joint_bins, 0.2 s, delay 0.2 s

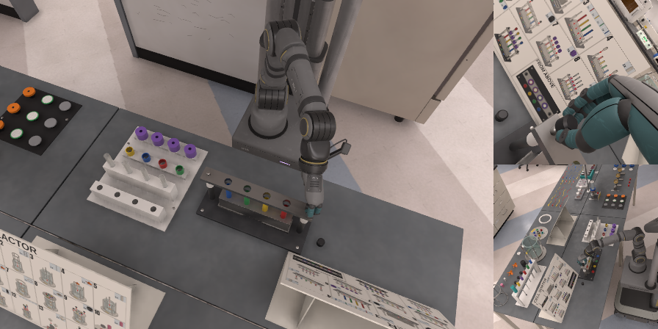R joints -19 0 14 92 -11 52 18, 447 236 195, 0 0 -100, 95 33 0, 15, tips 13 23 105, 20 51 106, 5 51 105. Torso joints 377. Base. Camera 830 205 990, -47 -17 -86, -38 93 2

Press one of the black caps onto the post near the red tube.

128 128 128 131 128 125 128 0 128 128 128 128 127 128 128 128 128 128 128 128 128
